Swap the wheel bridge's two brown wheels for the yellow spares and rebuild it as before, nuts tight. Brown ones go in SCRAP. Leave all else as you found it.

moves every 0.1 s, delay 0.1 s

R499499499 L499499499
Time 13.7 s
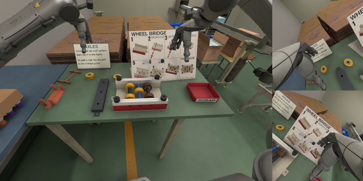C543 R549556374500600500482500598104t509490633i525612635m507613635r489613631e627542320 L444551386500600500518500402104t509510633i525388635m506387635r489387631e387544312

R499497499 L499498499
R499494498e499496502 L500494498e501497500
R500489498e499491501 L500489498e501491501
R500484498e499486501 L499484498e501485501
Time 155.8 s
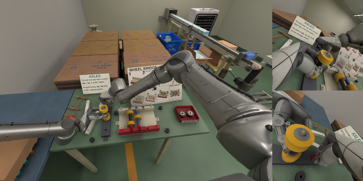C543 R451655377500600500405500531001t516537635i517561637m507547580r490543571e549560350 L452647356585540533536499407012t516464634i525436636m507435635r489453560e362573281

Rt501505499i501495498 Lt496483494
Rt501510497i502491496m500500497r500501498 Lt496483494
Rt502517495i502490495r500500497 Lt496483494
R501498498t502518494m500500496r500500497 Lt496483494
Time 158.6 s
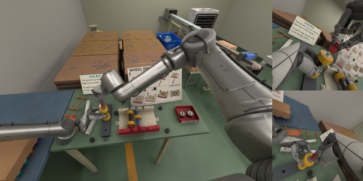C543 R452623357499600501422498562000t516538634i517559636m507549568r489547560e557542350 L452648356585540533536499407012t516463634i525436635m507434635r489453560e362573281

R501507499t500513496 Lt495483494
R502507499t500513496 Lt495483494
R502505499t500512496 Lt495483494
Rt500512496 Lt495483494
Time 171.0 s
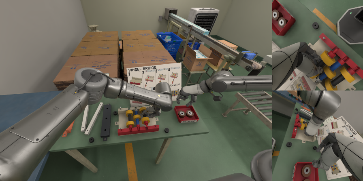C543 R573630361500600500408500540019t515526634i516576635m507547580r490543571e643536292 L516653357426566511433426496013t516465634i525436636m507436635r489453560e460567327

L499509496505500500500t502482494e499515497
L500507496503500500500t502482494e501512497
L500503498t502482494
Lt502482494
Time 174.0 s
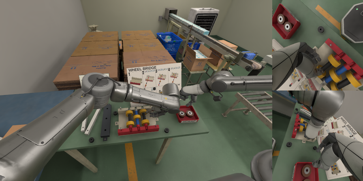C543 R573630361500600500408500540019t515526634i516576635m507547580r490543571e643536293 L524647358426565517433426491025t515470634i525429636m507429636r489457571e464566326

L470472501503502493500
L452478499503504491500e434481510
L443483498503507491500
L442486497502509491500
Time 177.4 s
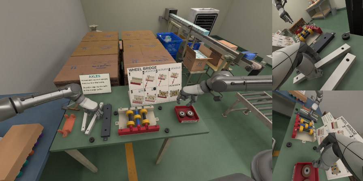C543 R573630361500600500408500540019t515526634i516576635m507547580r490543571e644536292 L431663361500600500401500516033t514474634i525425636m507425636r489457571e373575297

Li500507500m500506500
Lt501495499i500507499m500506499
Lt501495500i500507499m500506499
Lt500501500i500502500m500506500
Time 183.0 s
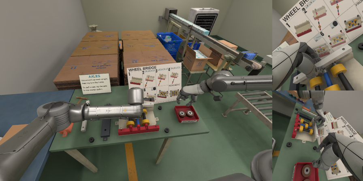C543 R573630361500600500408500540019t515526634i516576635m507547580r490543571e644536292 L501648373500600500514500401015t516466634i526435636m508434635r489453560e420596316

L499507500t503471488i497516494
L499504500t503470488
Lt503470488
Lt503470488m499513494
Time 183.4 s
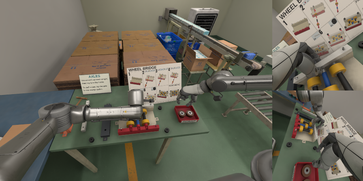C543 R573630361500600500408500540019t515526634i516576635m507547580r490543571e643536293 L501651373500600500514500401015t516466634i525436635m508435635r489453560e421597316

Lt503470488
Lt503470488
L498500499t501484495i499508497m499507497
Lt500499500i500501500m499500500
L499501499t500501500i500499500m500499500
L499501499e503497502
Lt500500499i500499500m500499500
Li500499500m500499500
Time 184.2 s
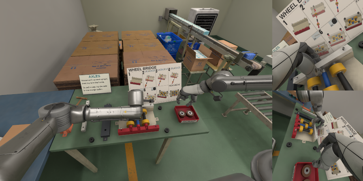C543 R573630361500600500408500540019t515526634i516576635m507547580r490543571e643536293 L501651373500600500515500401019t515469634i525434636m508433635r489453560e420597316

L498491499t499504500i500494500m500494500
L497475499500501500500t499508500i500491500m500491500r500502505
L486469498500506500500t499506500i500492500
L469475495500515500500t500502500r500501506e457479496
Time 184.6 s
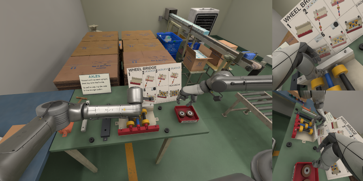C543 R573630361500600500408500540019t515526634i516576635m507547580r490543571e643536292 L498643373500600500511500401034t514475634i525426636m507425635r489455564e416593317

L455484494500522500500r500501506e443478488
L448492494499525500500r500501505e439479480
L446497494499526500500e440479474
L447500494500526500500r500501502e444476471
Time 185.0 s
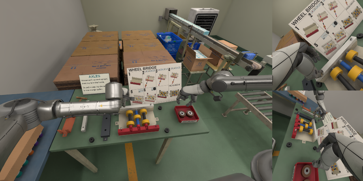C543 R573630361500600500408500540019t515526634i516576635m507547580r490543571e644536293 L478639371499600500475500403034t514475634i525424636m507424635r489456570e391583309

L447500494500526499500
L447500494499526499500
L446500494499526500500
L446500494499526500500
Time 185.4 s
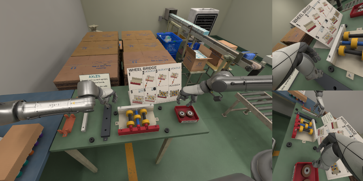C543 R573630361500600500408500540019t515526634i516576635m507547580r490543571e644536293 L456640369499600500440499420034t514475634i525424636m507424635r489457572e371570296

L447499495499525499500
L449499496499524499500
L449499496500523500500
L450499496500524500500e492498489
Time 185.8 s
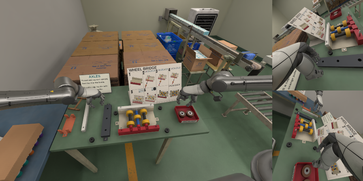C543 R573630361500600500408500540019t515526634i516576635m507547580r490543571e644536293 L433640367499600500415500447034t514475634i525424636m507424635r489457572e364553291

L452503495500524500500
L457516494499522499500
L464527495499518500500
L479533497499511500500
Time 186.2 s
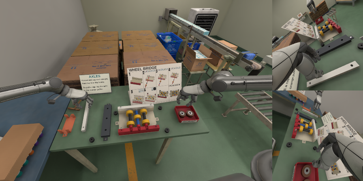C543 R574630361500600500408500540019t515526634i516576635m507547580r490543571e644536293 L415646366500600501403500476034t514475634i525424636m507424635r489457572e363562287

L492529498
L498515499
L499504499500500501500
L500499498
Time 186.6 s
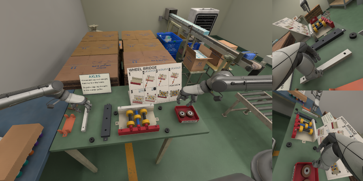C543 R573630361500600500408500540019t515526634i516576635m507547580r490543571e644536292 L413654366500600500402500480034t514475634i525424636m507424635r489457572e364567288

hold
L500502499
L500509500e505505506
L500515499500501500500e506508506
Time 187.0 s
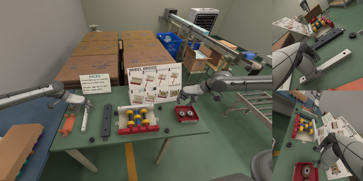C543 R573630361500600500408500540019t515526634i516576635m507547580r490543571e644536293 L413656366500600500402500480034t514475634i525424636m507424635r489457572e364568288

L500514499
L500511499
L500509499
L500508498
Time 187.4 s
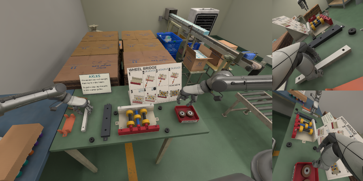C543 R573630361500600500408500540019t515526634i516576635m507547580r490543571e644536292 L413661366500600500402500481034t514475634i525424636m507424635r489457572e366571289

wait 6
L500499499
hold
hold
Lt500499500i500503500m499502500
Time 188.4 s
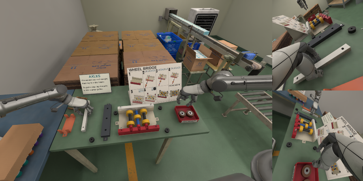C543 R573630361500600500408500540019t515526634i516576635m507547580r490543571e644536292 L413662366500600500402500481034t514475634i525424636m507424635r489457572e366572289

Lt501496501i500505500m499505500
Li500505500
Lt501496500i500506500m500505500
Lt501495500i500506500m500505500
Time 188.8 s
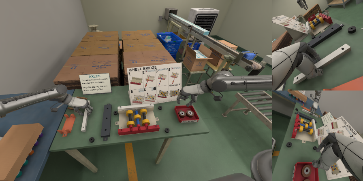C543 R573630361500600500408500540019t515526634i516576635m507547580r490543571e644536292 L413662366500600500402500481025t515471634i525430636m506429635r489457572e366572290

Lt501495500i500506500m500505500
Lt501496500i500506500m500505500
Lt500501500i500501500m500505500
Lt501491497i500505498m500503498r500500499
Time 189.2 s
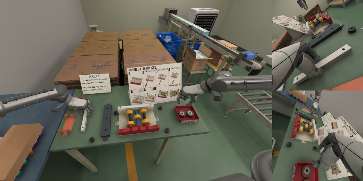C543 R573630361500600500408500540019t515526634i516576635m507547580r490543571e644536292 L413662366500600500402500481018t515469635i526435636m507434636r489457572e366572290

Lt502478493i499510496m500507496r500500497
Lt504468488i498515495m499511494
Lt504468488i497516494m499513494r500500497
L500494499t503469488m499514494r500500497
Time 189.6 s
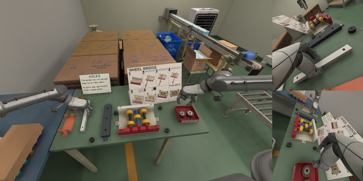C543 R573630361500600500408500540019t515526634i516576635m507547580r490543571e644536292 L413662366500600500402500481015t516466634i527436636m506435635r489457568e366572289

L500481499t503469488r500500497
L501466499t503469488r500500497
L504455497500498500500t503469487r500499497e492473495
L510452495500495500500t503469487r500499497e492468495
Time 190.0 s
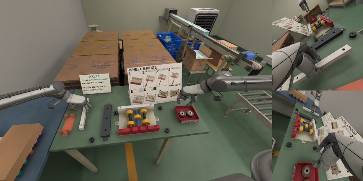C543 R573630361500600500408500540019t515526634i516576635m507547580r490543571e644536292 L414650365500600500402500480015t516466634i526435636m506435635r489457564e363564287

L522457492500490500500t503469487r500499497e493470494
L533468488500484500500t503470488i496517493m500514493r500499498e495472495
L541482485500480500500t503470488r500499498
L545493484500479500500t503470488r500499499
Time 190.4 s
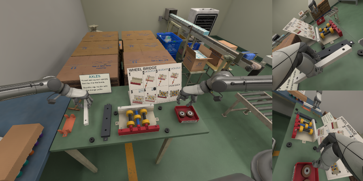C543 R573630361500600500408500540019t515526634i516576635m507547580r490543571e644536293 L427636361499600500409499459015t516466634i525435636m507435635r489455561e360551285

Re499501503 L547497483500480499500t503470487r500498499e501510502
L547499482501480498500t503470487e501533500
L547501482501478499500t503470488
L548501483501477499500t503470488
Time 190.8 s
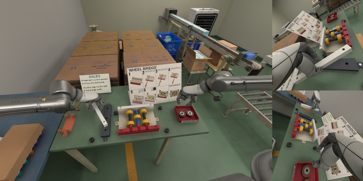C543 R573630361500600500408500540019t515526634i516576635m507547580r490543571e644536293 L448636354499600499426499433015t516466634i525435636m507435635r489453560e361561286

L550500483501476499500t503470488
L550500483501476499500t503470488
L550500483500477500500t503470488e536542528
L549499483500477500500t503470488e546537533
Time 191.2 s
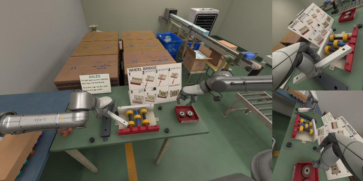C543 R573630361500600500408500540019t515526634i516576635m507547580r490543571e644536293 L469636347500600500454500411015t516466634i525435636m507435635r489453560e373581295

L549499483500477500500t503470488e554536533
L549500482500477500500t503470488e562534532
L549501482500477501500t503470488e569531529
L548501482500477501500t503470488e573528524
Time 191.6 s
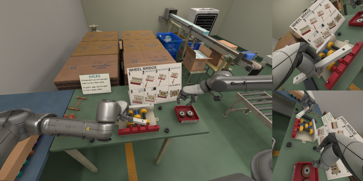C543 R573630361500600500408500540019t515526634i516576635m507547580r490543571e644536293 L491635340501600500487500401015t516466634i525435636m507435635r489453560e398596308

L544503484500480501500t503470488
L535506487500484501500t503470488
L520509491500490501500t503470488
L506510496t503470488
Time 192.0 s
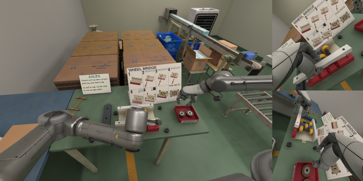C543 R573630361500600500408500540019t515526634i516576635m507547580r490543571e643536293 L505638335500600501511501401015t516466634i525435636m507435635r489453560e421605311

L499507498t503470488
Lt503470488
Lt503470488
Lt503470488
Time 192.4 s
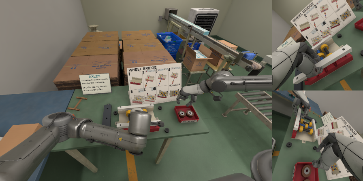C543 R573630361500600500408500540019t515526634i516576635m507547580r490543571e644536293 L506640335500600500512500401015t516466634i525435636m507435635r489453560e422606311

L500499499t503470488
L499501500500499499500t503470488
L498503501500498499500t503470488
L498504500500498499500t503470488i498516494
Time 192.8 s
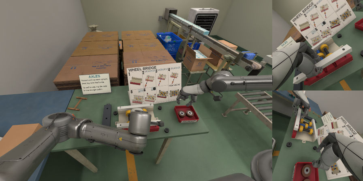C543 R573630361500600500408500540019t515526634i516576635m507547580r490543571e643536293 L505641335500600500513500401015t516466634i525435636m507435635r489453560e421606310

L499504499t503470488
L500505499t503470488
L500505499t503470488m498514493
L499505499t503470488
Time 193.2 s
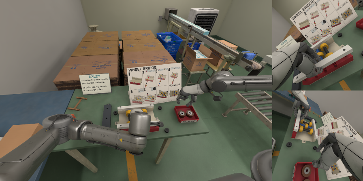C543 R573630361500600500408500540019t515526634i516576635m507547580r490543571e643536293 L506643335501600500514500401015t516466634i526436636m507435635r489453560e421608309

L499505499t503470488e498498501
L499504499t503470488
L499504499t503470488
L499504498t503470488
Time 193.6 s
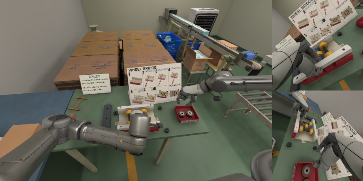C543 R573630361500600500408500540019t515526634i516576635m507547580r490543571e643536293 L505646335501600500514500401015t516466634i526436636m506435635r489453560e420608309

L499503498t503470488
Lt503470488
L500499499t503470488
Lt503470488
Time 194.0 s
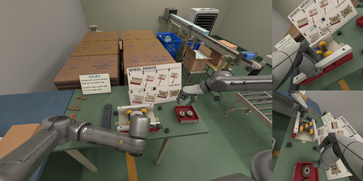C543 R573630361500600500408500540019t515526634i516576635m507547580r490543571e643536293 L506647335501600500514500401015t516466634i526435636m506435635r489453560e420608309

Lt503470488
L499502498t503470488
L499507497t503470488
L499509498t503470488
